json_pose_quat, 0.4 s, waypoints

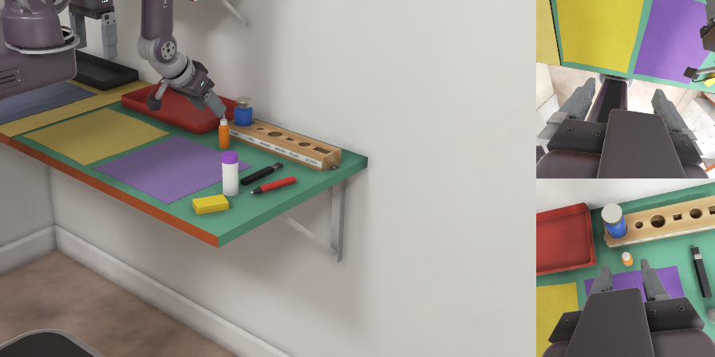R 456 -209 112, 64 -1 -77, -1 -100 1, 48. L 284 -36 254, 0 0 -100, 0 -100 0, 94. Base. Camera -727 -1430 767, 67 59 -44, 66 -75 0
{"right": {"position": [0.456, -0.209, 0.112], "rotation": [0.005, 0.940, -0.004, 0.342], "gripper": 0.048}, "left": {"position": [0.284, -0.036, 0.254], "rotation": [0.001, -1.000, 0.000, 0.001], "gripper": 0.094}, "base": [0.000, 0.000, 0.000]}

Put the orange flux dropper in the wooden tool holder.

{"right": {"position": [0.449, -0.211, 0.104], "rotation": [0.005, 0.940, -0.004, 0.341]}, "left": {"position": [0.285, -0.036, 0.253], "rotation": [0.001, -1.000, 0.000, 0.000]}}
